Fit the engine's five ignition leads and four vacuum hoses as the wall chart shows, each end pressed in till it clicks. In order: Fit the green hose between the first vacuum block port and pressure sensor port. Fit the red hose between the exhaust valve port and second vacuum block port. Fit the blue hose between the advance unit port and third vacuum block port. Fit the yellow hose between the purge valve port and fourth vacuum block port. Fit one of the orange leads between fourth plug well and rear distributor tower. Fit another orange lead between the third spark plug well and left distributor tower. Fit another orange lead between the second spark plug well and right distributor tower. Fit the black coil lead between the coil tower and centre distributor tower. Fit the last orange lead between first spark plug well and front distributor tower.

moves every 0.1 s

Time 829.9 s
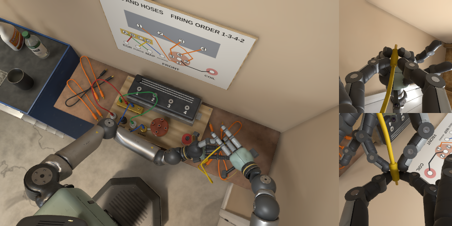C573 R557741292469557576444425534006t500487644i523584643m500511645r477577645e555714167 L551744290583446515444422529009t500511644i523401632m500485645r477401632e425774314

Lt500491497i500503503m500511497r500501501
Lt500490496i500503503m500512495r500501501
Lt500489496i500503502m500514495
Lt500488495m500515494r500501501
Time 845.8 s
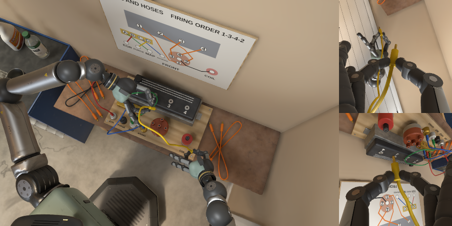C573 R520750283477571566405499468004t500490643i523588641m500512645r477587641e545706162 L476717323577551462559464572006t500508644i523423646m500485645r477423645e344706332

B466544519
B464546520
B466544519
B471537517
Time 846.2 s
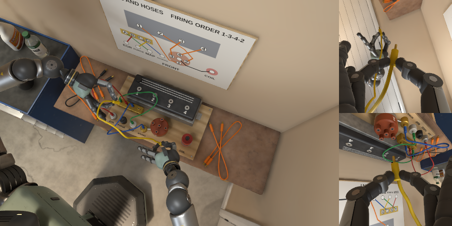C573 R487749292475572565407500463004t500490643i523588641m500512645r477587641e522706172 L441717328580550466555463575006t500508644i523423646m500485645r477423645e313706330

R505501499500500501500 B478529513
B487518508
hold
R504501498
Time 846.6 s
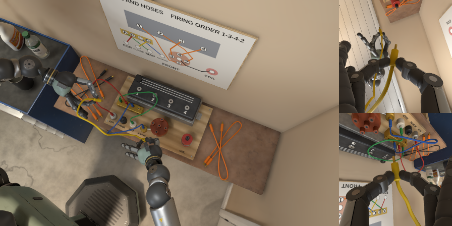C573 R474749295473572564408500460004t500490643i523588641m500512645r477587641e512706176 L427717330581550468552463577006t500508644i523423646m500485645r477423645e299706328

hold
hold
hold
hold
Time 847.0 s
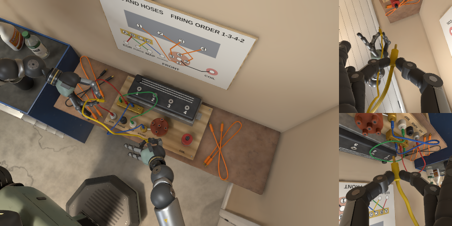C573 R476749294472572564408499460004t500490643i523588641m500512645r477587641e513706176 L429717330581550468553464577006t500508644i523423646m500485645r477423645e299706328

hold
hold
Rt500535476m500447448
hold
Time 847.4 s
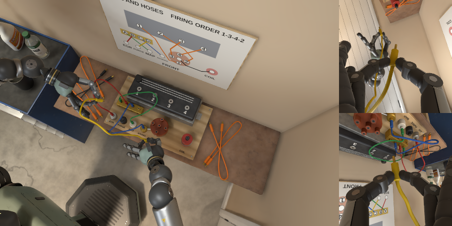C573 R476749295472572564408499461004t500490643i523588641m500512645r477587641e513706176 L429717330581550468553464577006t500508644i523423646m500485645r477423645e299706328

hold
hold
R494492512 L497507508498497503500
R490486527 L496516519496494508500
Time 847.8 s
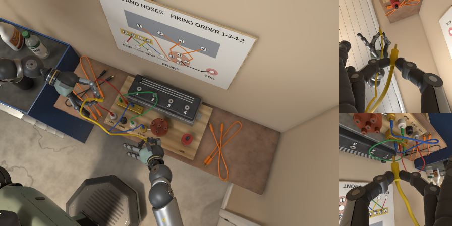C573 R475748296472572564408500461004t500490643i523588641m500512645r477587641e513705178 L428718331580551469552465578006t500508644i523423646m500485645r477423645e299706328

R486488542 L494523528494491512500
R483493550 L493526532493488515500
R481496555e487487556 L491528536491484518500
R480500555501501500500 L488529538491481520500t500480489m500532483
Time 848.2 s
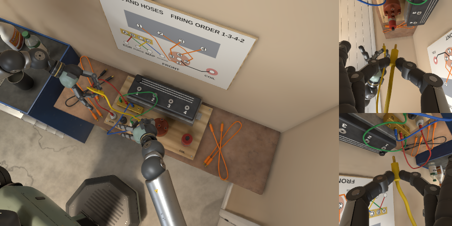C573 R469745317472572563408499460004t500490643i523588641m500512645r477587641e509699199 L425730345573564476543485589006t500508644i523423646m500485645r477423645e305703330

R481508554 L487529539492479520500
R483519550501501500500 L487528539493479519500t500476486i500499499m500537478
R486533542 L490527535494480517500t500472482m500542472
R489545532501501500500 L495525529496483514500t500469478m500546466e527491503
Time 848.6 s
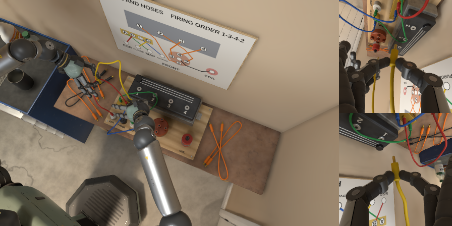C573 R461753340473572564408499461004t500490643i523588641m500512645r477587641e502702221 L420743363558581487515505599006t500508644i523423645m500485645r477423645e315699331

R493554520 L501523522498487510500t500466475m500549460e525494503
R496556512 L506518514499490507500t500469479m500546467
R497556507e498528514 L505511506i500501501r500501500
R497552504e497527513 Lt500474484i500504502m500540474r500504502
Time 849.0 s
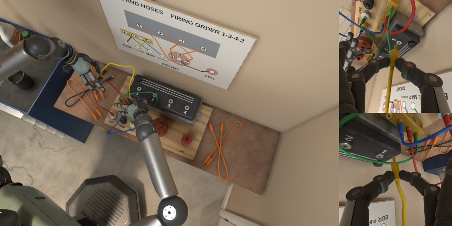C573 R459777347473572564408500462004t500490643i523588641m500512645r477587641e500713230 L421751371550586493499509600005t500508643i523422645m500485645r477423645e323697332

R498543501 Lt500479488i500505502m500533481r500505502
R499534499 Lt500483491i500503501m500528486r500502501
R501518498t500537472m500448451 Li500499500m500529485r500499499
R501506498
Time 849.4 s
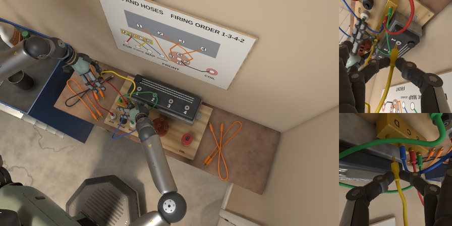C573 R458792348473572564408500462004t500490643i523588641m500512645r477587641e500722232 L421751371550586493499508600006t500508644i523426647m500485646r477426647e323697332

hold
Lt500482490i500498499r500498499
R500498499500501500500
hold
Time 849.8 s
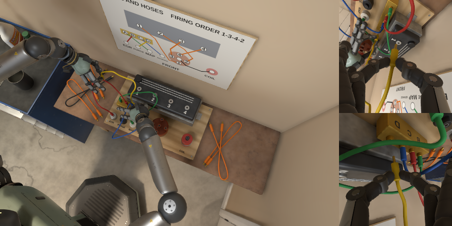C573 R458792348474572564407500462004t500490643i523588641m500512645r477587641e500722232 L421751371550586493499508600006t500508644i523423646m500485646r477424645e323697332

hold
R500504499
R500508499
R500510498
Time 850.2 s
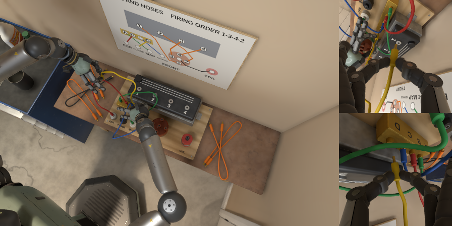C573 R458794348474572564407500462004t500490643i523588641m500512645r477587641e500723232 L421751371550586493500508600006t500508644i523423645m500485646r477424645e323697332

R500508498
hold
hold
R500499499
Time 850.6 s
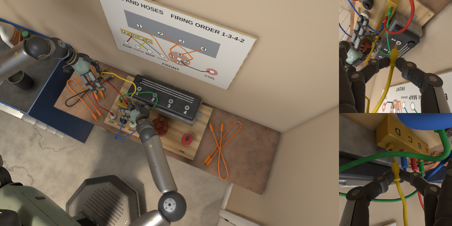C573 R458796348474572564407500462004t500490643i523588641m500512645r477587641e500724232 L421751371550586493500508600006t500508644i523423645m500485646r477424645e323697332

hold
hold
hold
R501501500496500501500
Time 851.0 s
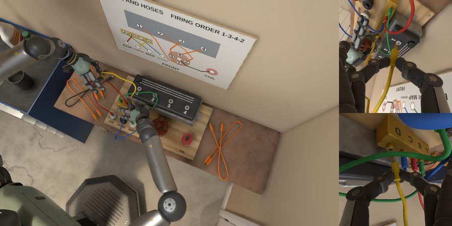C573 R458796348474572564407500462004t500490643i523588641m500512645r477587641e500724232 L421751371550586493500508600006t500508644i523423645m500485646r477424645e323697332

R503503503491500502500
R504504505489500502500
R503504504490500502500
R502502502493500501500
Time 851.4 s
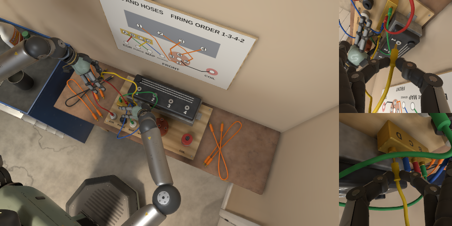C573 R459798350471579554408491463004t500490643i523588641m500512645r477587641e494723239 L421751371550586493499508600006t500508644i523423645m500485646r477424645e323697332

hold
hold
hold
hold
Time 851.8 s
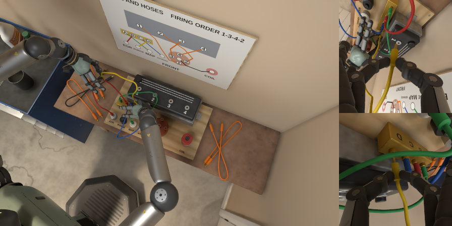C573 R460798350471581551408490463004t500490643i523588641m500512645r477587641e493722240 L421751371550586493500508600006t500508644i523423645m500485646r477424645e323697332

hold
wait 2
R501499498
hold
hold
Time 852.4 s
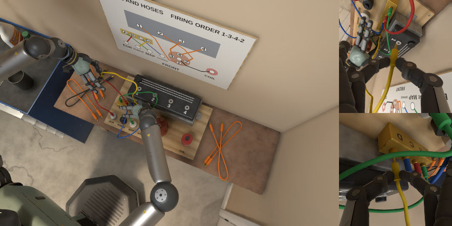C573 R460798350471581552408491463004t500490643i523588641m500512645r477587641e493722240 L421751371550586493500508600006t500508644i523423645m500485646r477424645e323697332

hold
R499501499499500499500
R499502499497500499500
R499504499
R500505499
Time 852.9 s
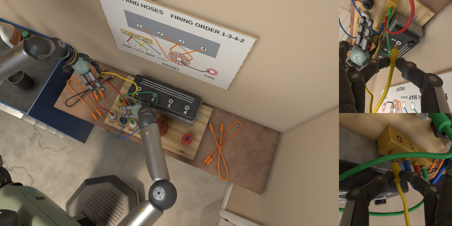C573 R459800350472582549408490463004t500490643i523588641m500512645r477587641e492722242 L421751371550586493500508600006t500508644i523423645m500485646r477424645e323697332

R500506499
R501508498
hold
hold
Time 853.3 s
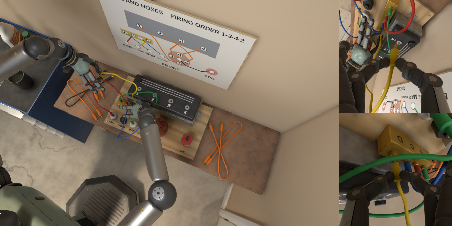C573 R459800351472582550408490463004t500491642i523588641m500513645r477587641e492723242 L421751370550586493500508600006t500508644i523423645m500485646r477424645e323697332

R501510497
R500513497
Rt500535474
hold
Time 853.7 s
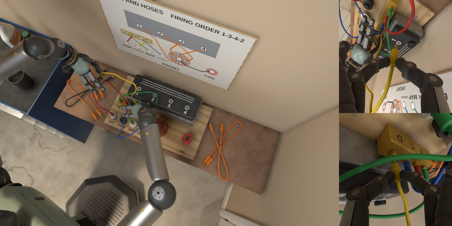C573 R459800351471581550408491463004t500491642i523588641m500513645r477587641e491723242 L421751370550586493500508600006t500508644i523423645m500485646r477424645e323697332

hold
R501505497
R500498499
R500495500
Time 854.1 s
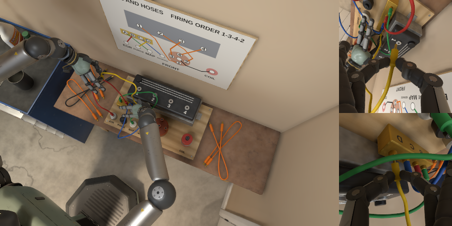C573 R459800351472582549408490463004t500491642i523588641m500513646r477587641e491722242 L421751371550586493500508600006t500508644i523423645m500485646r477424645e323697332

R500493500
R499494498
hold
hold
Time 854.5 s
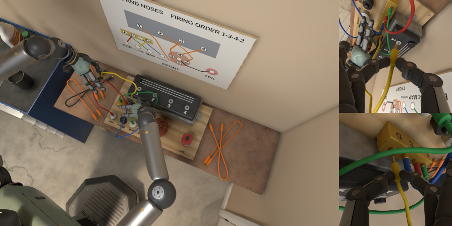C573 R459798351472582549408490463004t500491642i523588641m500513646r477587641e491721242 L421751371550586493500508600006t500508644i523423645m500485646r477424645e323697332

hold
hold
R501500498501500500500
R502500496508500505500e514509486
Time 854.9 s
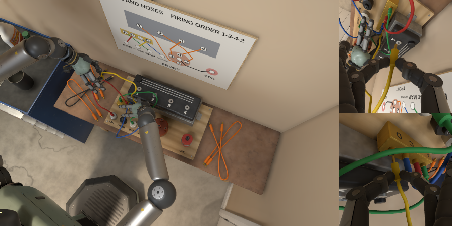C573 R459799351472582550408491463004t500491642i523588641m500513646r477587641e491722242 L421751371550586493500508600006t500508644i523423645m500485646r477424645e323697332

R503501495513500509500
R504501494510501507500
hold
R499498500501500501500
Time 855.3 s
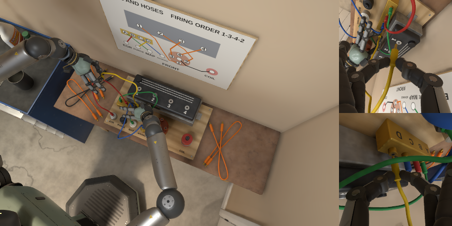C573 R460799350466573560408487462004t500491642i523588641m500513646r477587641e498727235 L421751370550586493500508600006t500508644i523423645m500485646r477424645e323697332

hold
hold
hold
R501499498
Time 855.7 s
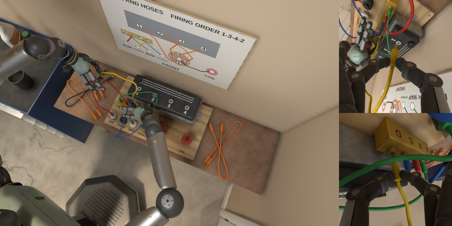C573 R460799350465572560408487462004t500491642i523588641m500513646r477587641e498727235 L421751371550586493500508600006t500508644i523423645m500485646r477424645e323697332

hold
R500499498495500499500
R500498498488500497500
R500497499489500497500
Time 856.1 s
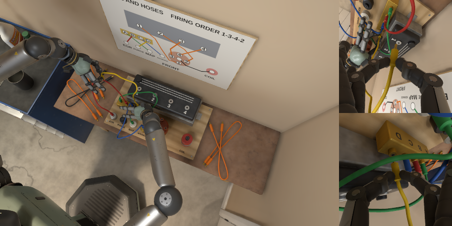C573 R460799350466578553408486463004t500491642i523588641m500513646r477587641e495724238 L421751371550586493500508600006t500508644i523423645m500485646r477424645e323697332

hold
hold
hold
hold
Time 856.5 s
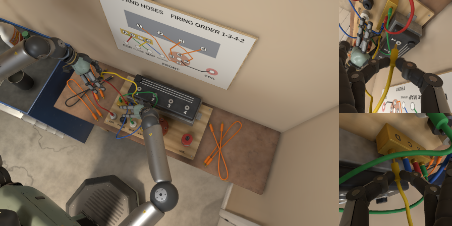C573 R460798350467580550408485464004t500491642i523588641m500513646r477587641e493722240 L421751371550586493500508600006t500508644i523423645m500485646r477424645e323697332

hold
hold
R499500499504500501500
R499500499508500501500
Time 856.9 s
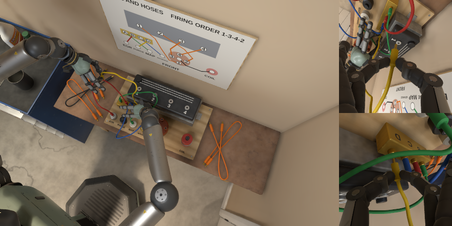C573 R460799350467579551408486463004t500491642i523588641m500513646r477587641e494723239 L421751371550586493500508600006t500508644i523423645m500485646r477424645e323697332

R500500498507500501500
hold
hold
hold
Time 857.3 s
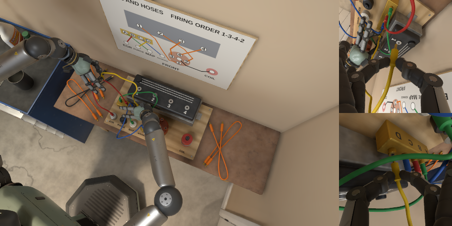C573 R460799350466576556408487462004t500491642i523588641m500513646r477587641e496725237 L421751371550586493500508600006t500508644i523423645m500485646r477424645e323697332

R500500499
R500502499
R500504499
R500505499
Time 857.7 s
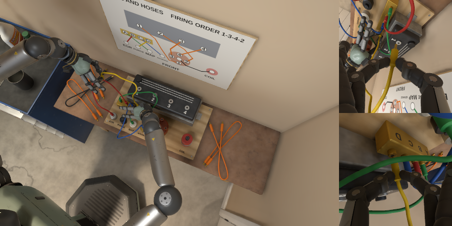C573 R460800350466576556408487462004t500491642i523588641m500513646r477587641e496726237 L421751371550586493500508600006t500508644i523423645m500485646r477424645e323697332

R501505498
R500505498
R500505498
hold
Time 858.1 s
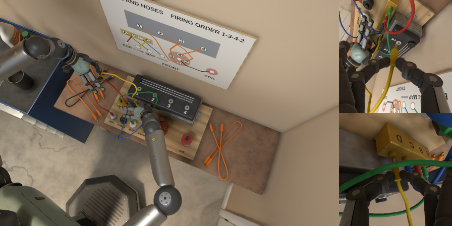C573 R460801351466575557408487462004t500491642i523588641m500513646r477587641e496727237 L421751370550586493500508600006t500508644i523423645m500485646r477424645e323697332

hold
R500504499
R500505500
R500510499
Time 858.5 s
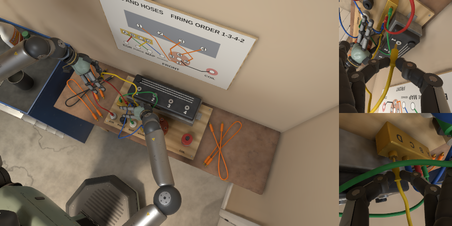C573 R460801351466575556408487462004t500491642i523588641m500513646r477587641e496727238 L421751371550586493500508600006t500508644i523423645m500485646r477424645e323697332

R500515498
R501519497
R501522496
R501522496
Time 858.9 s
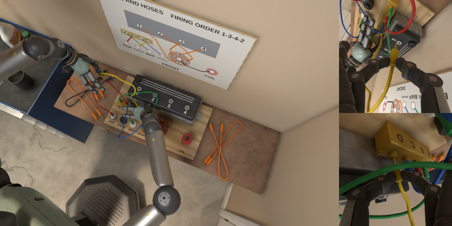C573 R459802351466574558408488462004t500493640i523588641m500514646r477587641e496728238 L421751370550586493500508600006t500508644i523423645m500485646r477424645e323697332

hold
R502521495t500531478
R502519495
R502514495
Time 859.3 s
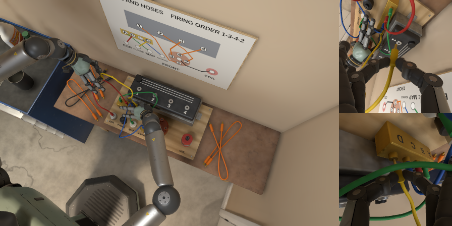C573 R459802352466574558408487462003t500496638i523588641m500517646r477587641e495729238 L421751370550586493500508600006t500508644i523423645m500485646r477424645e323697332

R501509495
R501508496
hold
hold
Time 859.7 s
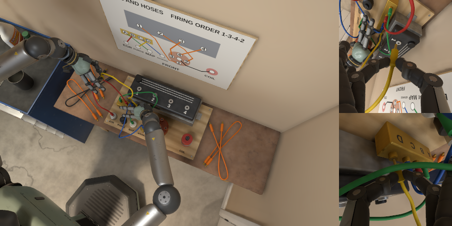C573 R459802352466575557408487462003t500496638i523588641m500517646r477587641e495728238 L421751371550586493500508600006t500508644i523423645m500485646r477424645e323697332

hold
hold
hold
R501503498
R501497499
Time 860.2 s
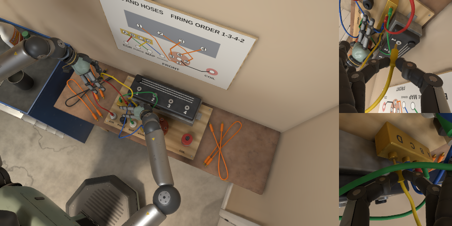C573 R459802351466575556408487462003t500496639i523588641m500517647r477587641e495728238 L421751371550586493500508600006t500508644i523423645m500485646r477424645e323697332

R501492499
R501488499
R501486499t500529479m500443448
R500487498
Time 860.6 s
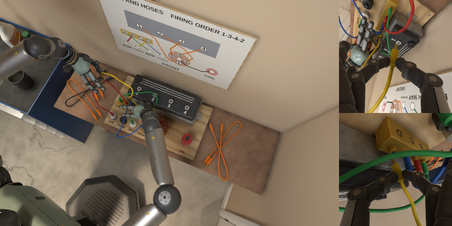C573 R460798352466576556408487462003t500496639i523588641m500517647r477587641e496725238 L421751371550586493500508600006t500508644i523423645m500485646r477424645e323697332

R500492498
hold
hold
hold
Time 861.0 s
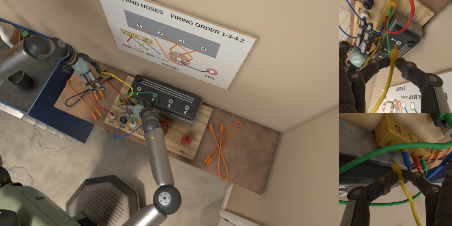C573 R460796352466576556408487463003t500496639i523588641m500517647r477587641e496724238 L421751371550586493500508600006t500508644i523423645m500485646r477424645e323697332

hold
R500500497502506502500
R501500496503512505500e508509490
R501501496504515506500e509509489
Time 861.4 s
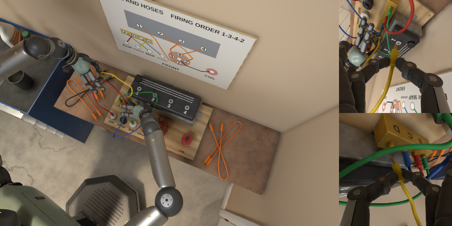C573 R460797351469573560406485470003t500496639i523588641m500517647r477587641e498726235 L421751371550586493500508600006t500508644i523423645m500485646r477424645e323697332

R501500496504515506500e509512490
R501500496504514506500e507513492
R501502496503514506500
R500500497504514505500
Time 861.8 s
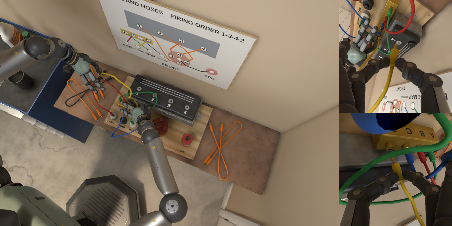C573 R460797350477568570403477490003t500496639i523588641m500517647r477587641e501730230 L421751371550586493500508600006t500508644i523423645m500485646r477424645e323697332

R501502496504514505500
R500500497503509504500
R500499498
R500499499500500500500
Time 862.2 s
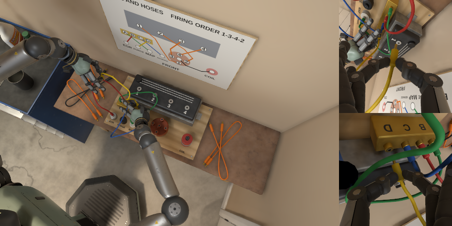C573 R461797350483564575404472502003t500496639i523588641m500517647r477587641e503734228 L421751371550586493500508600006t500508644i523423645m500485646r477424645e323697332

hold
hold
R501502498
R501505498501500499500
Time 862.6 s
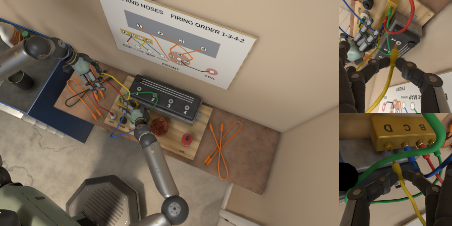C573 R461798350483564575404473502003t500496639i523588641m500517647r477587641e502734228 L421751371550586493500508600006t500508644i523423645m500485646r477424645e323697332

R501506498
R500505498
hold
hold
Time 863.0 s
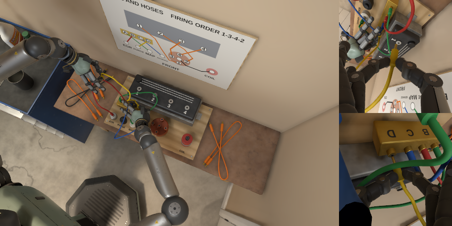C573 R461800349484564575404474502003t500496639i523588641m500517647r477587641e502736228 L421751371550586493500508600006t500508644i523423645m500485646r477424645e323697332

hold
R499502499
R499505499
R500506499
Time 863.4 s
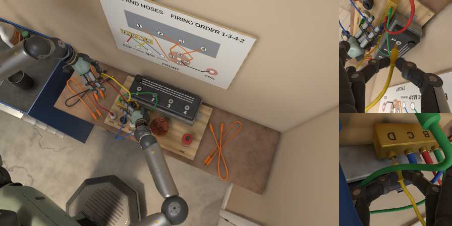C573 R461802350484564575404474502003t500496639i523588641m500517647r477587641e502736228 L421751371550586493500508600006t500508644i523423645m500485646r477424645e323697332

R500505499
hold
hold
R500503498
hold
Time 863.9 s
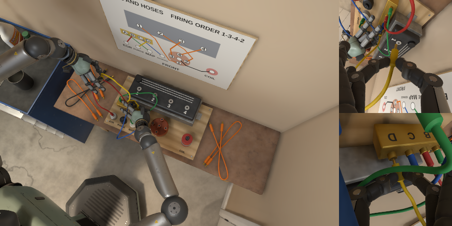C573 R461802350484564576404474502003t500496639i523588641m500517647r477587641e502737228 L421751371550586493500508600006t500508644i523423645m500485646r477424645e323697332

hold
R500503497
R500504496
R500509496
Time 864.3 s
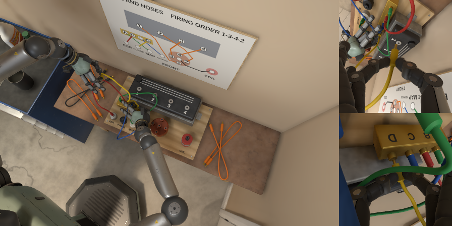C573 R461802349484563576404473502003t500496639i523588641m500517647r477587641e502737228 L421751371550586493500508600006t500508644i523423645m500485646r477424645e323697332

R500513496
R500515497
R500516496499500500500
R500516496
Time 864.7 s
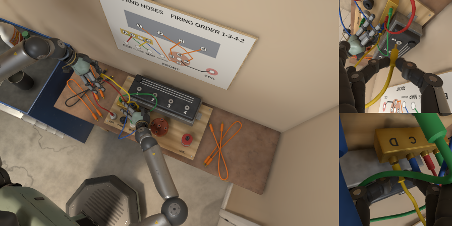C573 R461805349484563576404473502003t500496639i523588641m500517647r477587641e502739227 L421751370550586493500508600006t500508644i523423645m500485646r477424645e323697332

hold
hold
R500510497
R500507498
